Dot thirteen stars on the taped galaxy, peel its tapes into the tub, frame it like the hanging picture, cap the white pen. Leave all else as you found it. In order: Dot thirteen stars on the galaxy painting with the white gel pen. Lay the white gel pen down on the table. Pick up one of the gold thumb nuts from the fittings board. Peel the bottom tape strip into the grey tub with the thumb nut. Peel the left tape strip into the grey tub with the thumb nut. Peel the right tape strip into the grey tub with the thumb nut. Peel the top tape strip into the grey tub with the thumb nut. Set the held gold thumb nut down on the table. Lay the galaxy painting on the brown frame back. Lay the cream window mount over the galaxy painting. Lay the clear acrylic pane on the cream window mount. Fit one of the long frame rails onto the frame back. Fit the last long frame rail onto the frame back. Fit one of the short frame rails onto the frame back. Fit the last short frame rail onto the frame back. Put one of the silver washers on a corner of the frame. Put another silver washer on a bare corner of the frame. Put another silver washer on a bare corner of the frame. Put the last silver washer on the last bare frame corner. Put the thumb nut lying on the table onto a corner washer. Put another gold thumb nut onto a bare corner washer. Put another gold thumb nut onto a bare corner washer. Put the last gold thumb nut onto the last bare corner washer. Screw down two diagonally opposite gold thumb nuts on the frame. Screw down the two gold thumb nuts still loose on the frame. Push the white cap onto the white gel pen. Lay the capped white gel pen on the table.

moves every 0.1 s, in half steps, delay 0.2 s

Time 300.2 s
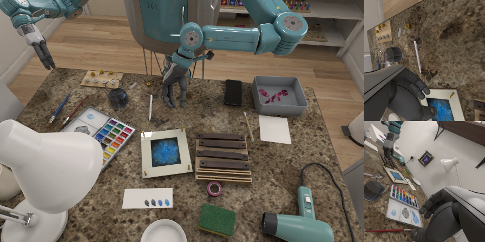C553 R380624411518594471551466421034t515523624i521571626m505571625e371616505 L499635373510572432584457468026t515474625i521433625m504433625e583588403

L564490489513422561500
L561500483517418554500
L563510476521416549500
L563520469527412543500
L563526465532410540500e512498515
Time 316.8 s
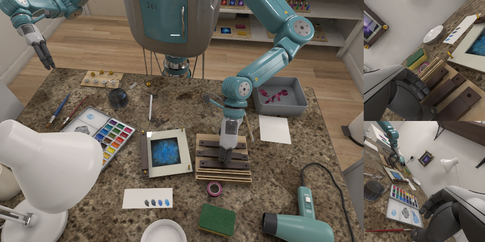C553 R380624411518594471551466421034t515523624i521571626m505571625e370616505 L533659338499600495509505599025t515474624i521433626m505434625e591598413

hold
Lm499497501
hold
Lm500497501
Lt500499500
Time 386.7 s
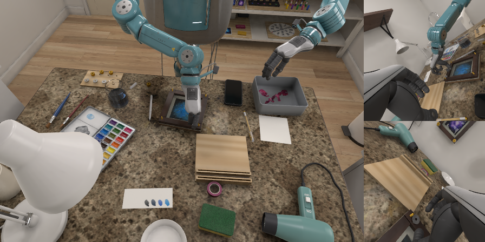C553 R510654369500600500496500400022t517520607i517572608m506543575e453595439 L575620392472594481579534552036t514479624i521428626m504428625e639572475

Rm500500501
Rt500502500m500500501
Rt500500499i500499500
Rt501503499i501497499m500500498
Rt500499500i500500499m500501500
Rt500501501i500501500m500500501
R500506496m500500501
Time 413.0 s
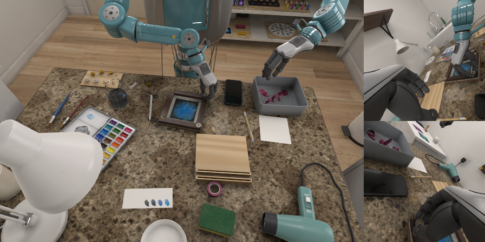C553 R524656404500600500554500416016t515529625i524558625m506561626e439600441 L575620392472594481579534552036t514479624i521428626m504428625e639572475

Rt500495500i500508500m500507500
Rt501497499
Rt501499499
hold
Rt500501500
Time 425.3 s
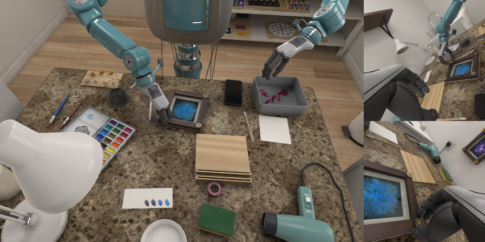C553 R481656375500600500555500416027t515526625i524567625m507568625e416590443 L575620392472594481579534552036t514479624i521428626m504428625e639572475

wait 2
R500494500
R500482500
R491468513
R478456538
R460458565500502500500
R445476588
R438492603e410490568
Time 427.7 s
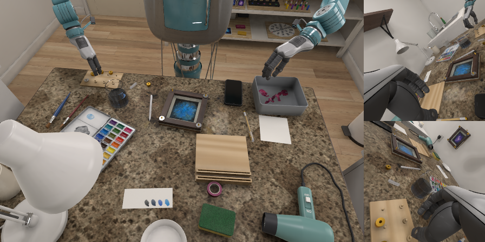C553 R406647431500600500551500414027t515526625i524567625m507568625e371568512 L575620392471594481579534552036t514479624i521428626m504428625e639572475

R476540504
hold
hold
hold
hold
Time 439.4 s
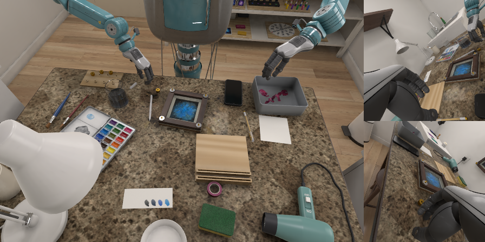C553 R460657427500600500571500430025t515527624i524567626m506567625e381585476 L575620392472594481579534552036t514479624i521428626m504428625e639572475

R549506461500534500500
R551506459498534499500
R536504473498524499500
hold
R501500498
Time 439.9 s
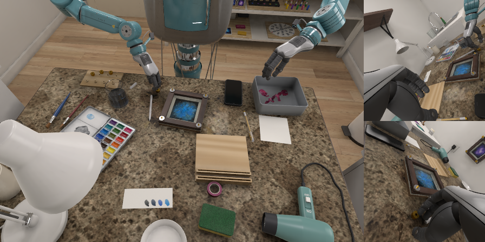C553 R471658419500600500552500414025t515527624i524567626m506567625e391595466 L575620392472594481579534552036t514479624i521428626m504428625e639572475

hold
hold
R508508495
R518518490e519508481
R517526492
R508524495
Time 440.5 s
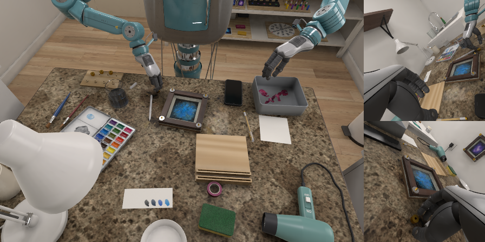C553 R472659418500600500551500414025t515527624i524567626m506567625e393596464 L575620392472594481579534552036t514479624i521428626m504428625e639572475

R502516501
hold
R500502500
hold
Ri500498500m500499500
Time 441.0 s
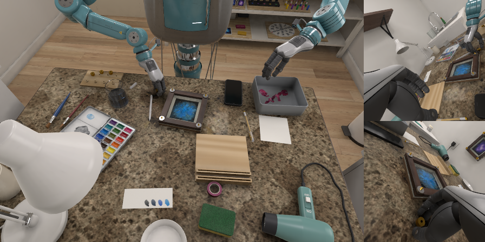C553 R474663418500600500551500414025t515527624i524567626m506567625e394598464 L575620392472594481579534552036t514479624i521428626m504428625e639572475

Rt500504500i500494500m500495500
hold
Ri500494500m500495500
Rt500503501i499494500m500495500
R500502500502500501500t500503500i499494499m500495500
Rt500504500i500493499m500495500
R500502500t500502499i500498499m500499499
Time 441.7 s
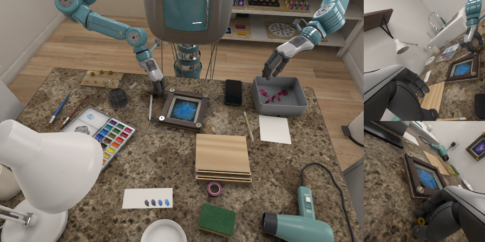C553 R474663418500600500551500414013t515531625i524559626m506560625e394598464 L575620392472594481579534552036t514479624i521428626m504428625e639572475

Rt501506498i499497499m500498498
Rt501511497i499496499m500497498
Rt501512497i499495498m500496498
hold
Rt501509497
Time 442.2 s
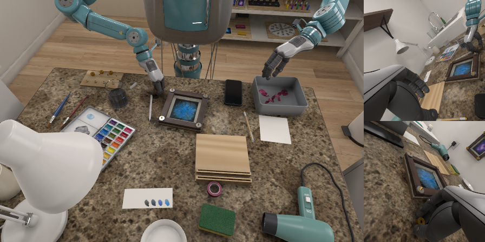C553 R474663418500600500551500414011t515532624i524557626m506558625e394598464 L575620392472594481579534552036t514479624i521428626m504428625e639572475

Rt501506498i499496499
hold
Ri499497499
R500496500t501507498m500496499
R500488500
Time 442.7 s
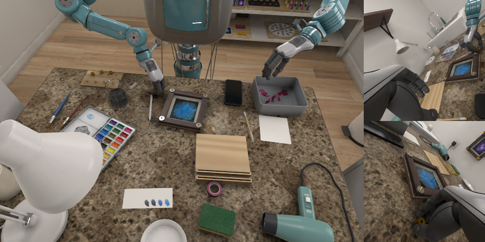C553 R474663418500600500551500414011t515532624i524557625m507559625e394598464 L575620392472594481579534552036t514479624i521428626m504428625e639572475

R500466500
R501446498
R514428478499496502500
R532420454500490500500
R552440427500484500500e544460436
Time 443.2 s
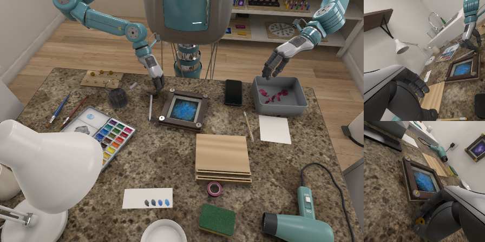C553 R474655417500600500551500414011t515532624i524557625m507559625e394593461 L575620392472594481579534552036t514479624i521428626m504428625e639572475

R564472408500480500500e566472428
R572494399500478500500e581484431
R575500396500478500500t501509498i499496499m499495498e591488437
R575498396498478499500t501510498
R574500398498478499500i499495498m499494497
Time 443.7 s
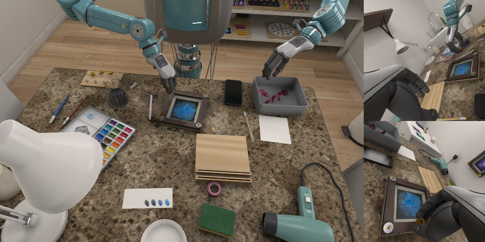C553 R488645398499600501563501423011t515532624i524557625m507559625e407587447 L575620392472594481579534552036t514479624i521428626m504428625e639572475

R566502405498482499500
R557506415498484499500
R551510426498486499500t502511497i499496499m500495498
R536526447497488501500
R521540471
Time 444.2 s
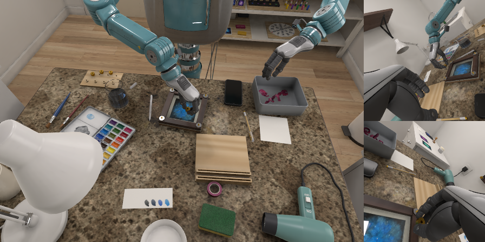C553 R506645373500600501576501435010t515532624i524557625m506558625e435586436 L575620392472594481579534552036t514479624i521428626m504428625e639572475

R506534487
R500516496500500500500t500508497m500496498
Rt500507498i499496499
hold
R502500501i499497499
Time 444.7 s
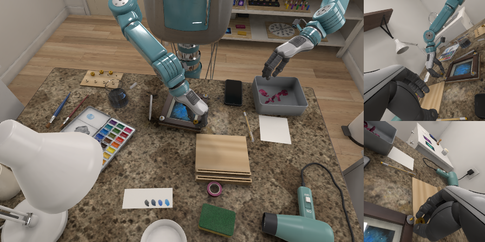C553 R512651365500600500580500440010t515533624i524557626m506558625e453588436 L575620392472594481579534552036t514479624i521428626m504428625e639572475

R507502504
R513502509
R515504510
R512506508
R507508504
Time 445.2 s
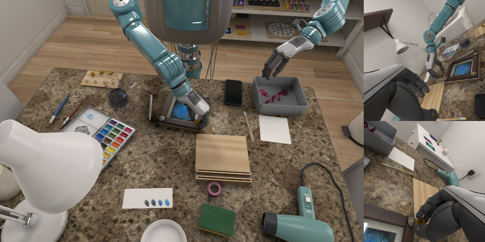C553 R513651366500600500580500440011t515532624i524557626m506558625e453589436 L575620392472594481579534552036t514479624i521428626m504428625e639572475

R502508501
R500506500
R500504500
hold
R500502500
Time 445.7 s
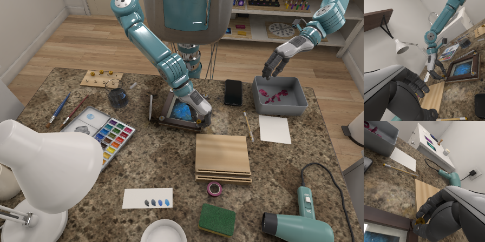C553 R515653367500600500580500440011t515532624i523557626m506558625e454590437 L575620392472594481579534552036t514479624i521428626m504428625e639572475

R500504500
R500504500
R500504500
R500504500
hold
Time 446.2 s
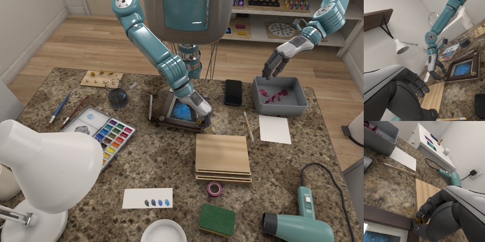C553 R515654367500600500580500440011t515532624i523557626m506558625e454590437 L575620392472594481579534552036t514479624i521428626m504428625e639572475

hold
R500500500t500508498
Ri500497499
R500500500500504500500
R500500500500526500500
R500500500500550500500e472504499
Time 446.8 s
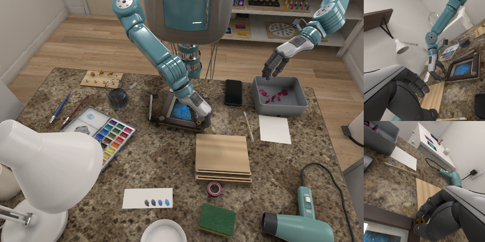C553 R515654367500600500580500440010t515533624i524557625m506559625e454590437 L575620392472594481579534552036t514479624i521428626m504428625e639572475

R500500500500564500500t501509497i499497499m500495498
R500500500500574500500t502510497i499496499m500494498
R500500500500582500500
R500500500498590499500
R500502500498598499500m499493497
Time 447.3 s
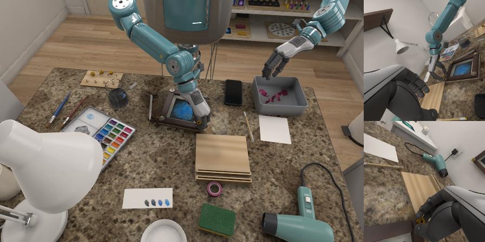C553 R515654367499600501540501408009t514534624i524557626m507559625e453590437 L575620392472594481579534552036t514479624i521428626m504428625e639572475

R500500500500584500500
R499500502500546500500
hold
hold
hold
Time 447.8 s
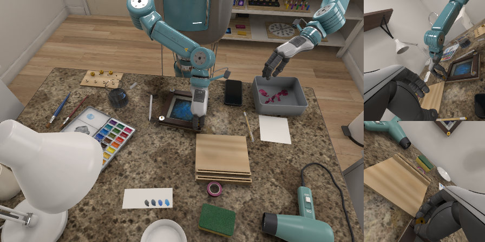C553 R515654367500600500479500402009t514534624i524557626m506558625e466591439 L575620392472594481579534552036t514479624i521428626m504428625e639572475

hold
Rt501505499i499498499m500497499
Rt500501500i500499500m500499500
Rt500499500i500501500m500501500
Rt500498500i500502500m500502500
Rt500498500i500502500
Rt500497500i500503500m500503500
Rt501495500i500509500m500507500
Rt501496500i500507500m500506500
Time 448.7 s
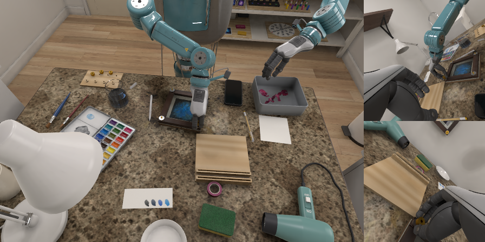C553 R515655367500600500478500402014t514531624i524559626m506561625e466591439 L575620392472594481579534552036t514479624i521428626m504428625e639572475

Rt501498500
hold
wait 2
R501494498
R500484500
R490470508
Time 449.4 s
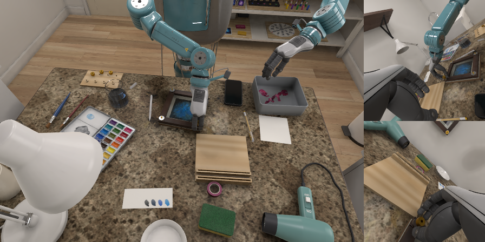C553 R515655367500600500478500402025t515527624i524567626m506567625e466591439 L575620392472594481579534552036t514479624i521428626m504428625e639572475

R469458523500496500500
R443460544500490500500
R420476565500486500500e360498495
R406492575502482501500e355498511
R403500580502482501500e362500525
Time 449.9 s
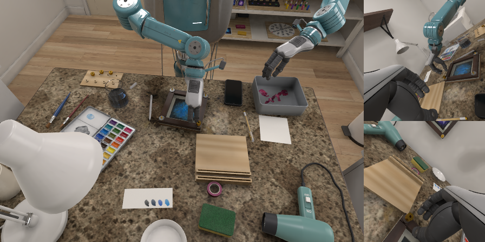C553 R507646374500600499483499401025t515527624i524567626m506567625e444590436 L575620392471594481579534552036t514479624i521428626m504428625e639572475

R403500580503482499500e371500538
R403500580503482499500e376496548
R401500579502482501500e381490559
R403500580502482501500e387486567
R403500580502482501500e394482579
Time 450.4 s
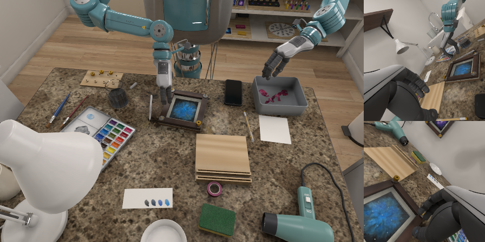C553 R484645392500600499498499400025t515527624i524567626m506567625e415589443 L575620392471594481578534552036t514479624i521428626m504428625e639572475

R403500580502482501500e398478591
R403500580503482499500e405472603
R404502578503482499500e414468614
R402502577502482501500e427464624
R404504578502482501500e438456632
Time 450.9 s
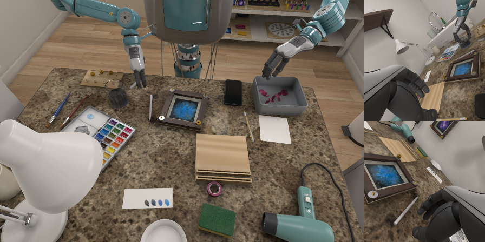C553 R455645415500600499516499401025t515527624i524567626m506567625e382582471 L575620392471594481578534552036t514479624i521428626m504428625e639572475

R404504578502484501500
R404502578502484501500
R404508578502482501500
R403514576500482500500
R422528561500486500500
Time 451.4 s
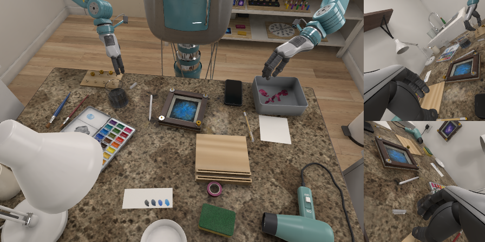C553 R429645435500600500531500405025t515527624i524567626m506567625e371570508 L575620392471594481578534552036t514479624i521428626m504428625e639572475

R456544536
R482544512
R496526502
hold
R500500500500498500500
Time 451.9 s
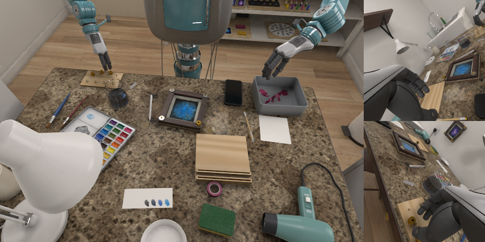C553 R416654446500600500539500408025t515527624i524567626m506567625e372567518 L575620392472594481579534552036t514479624i521428626m504428625e639572475

hold
hold
hold
R508506495
R515514491502502501500
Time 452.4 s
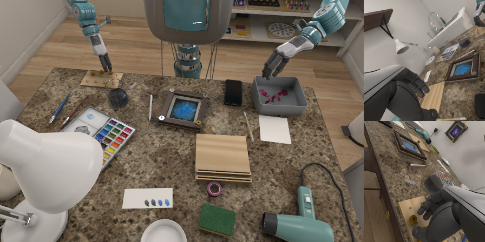C553 R416654446500600500540500408025t515527624i524567626m506567625e372567518 L575620392472594481579534552036t514479624i521428626m504428625e639572475

R514524490
R512528493
R507524497
R503516499
hold
